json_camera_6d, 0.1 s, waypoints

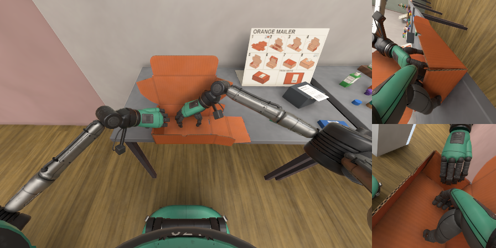R 17 3 579, 0 60 80, -100 0 0, 63, tips 14 9 124, 20 86 125, 4 88 125, -12 89 121, -27 89 109. L -123 -5 559, -1 1 100, -100 1 -1, 18, tips 16 -32 123, 21 -66 124, 4 -64 124, -12 -62 122, -28 -64 109. Base. Head 0 43. Camera 1256, 0 -62 -79
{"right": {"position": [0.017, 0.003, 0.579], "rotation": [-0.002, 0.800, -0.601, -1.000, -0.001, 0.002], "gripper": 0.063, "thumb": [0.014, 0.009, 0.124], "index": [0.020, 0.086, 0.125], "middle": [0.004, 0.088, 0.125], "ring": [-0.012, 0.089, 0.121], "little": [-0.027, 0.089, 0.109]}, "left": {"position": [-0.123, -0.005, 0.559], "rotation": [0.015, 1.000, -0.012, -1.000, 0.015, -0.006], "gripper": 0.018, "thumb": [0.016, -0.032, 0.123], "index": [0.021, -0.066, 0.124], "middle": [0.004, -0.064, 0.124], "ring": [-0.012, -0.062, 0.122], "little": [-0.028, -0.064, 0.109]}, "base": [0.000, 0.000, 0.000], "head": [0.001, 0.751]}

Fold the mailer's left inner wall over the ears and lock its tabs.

{"right": {"position": [0.019, 0.013, 0.589], "rotation": [0.005, 0.787, -0.618, -1.000, 0.008, 0.001], "gripper": 0.066, "thumb": [0.015, 0.008, 0.124], "index": [0.021, 0.086, 0.125], "middle": [0.004, 0.086, 0.126], "ring": [-0.013, 0.088, 0.121], "little": [-0.027, 0.091, 0.108]}, "left": {"position": [-0.126, -0.008, 0.566], "rotation": [0.012, 1.000, 0.000, -1.000, 0.012, -0.021], "gripper": 0.003, "thumb": [0.017, -0.054, 0.115], "index": [0.021, -0.051, 0.120], "middle": [0.005, -0.058, 0.122], "ring": [-0.012, -0.063, 0.122], "little": [-0.027, -0.065, 0.109]}, "base": [0.000, 0.000, 0.000], "head": [0.004, 0.747]}
